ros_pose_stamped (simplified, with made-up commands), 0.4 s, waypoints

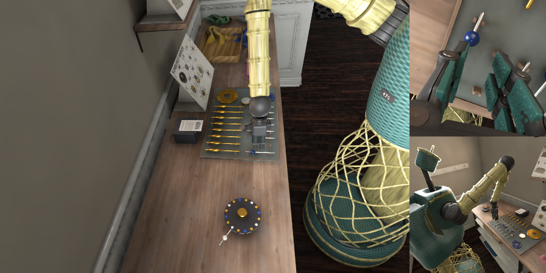R 589 -160 68, 1 0 -100, -22 -98 0, 32. Camera 869 554 966, -4 -68 -73, -97 20 -13
pose: {position: {x: 0.5895, y: -0.1595, z: 0.0684}, orientation: {x: -0.994, y: 0.110, z: -0.004, w: 0.001}}
gripper: {position: 0.0324}

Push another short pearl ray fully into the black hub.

pose: {position: {x: 0.5485, y: -0.2198, z: 0.0637}, orientation: {x: -0.983, y: 0.182, z: -0.001, w: -0.002}}
